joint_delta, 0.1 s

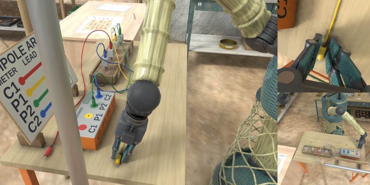R joints 135 22 19 103 -68 -46 12, 795 -289 27, 18 -23 -95, -58 76 -30, 20. Torso joints 519. Camera 1107 128 606, -56 -61 -56, -74 68 0

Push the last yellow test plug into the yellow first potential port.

R494498497498497506502500
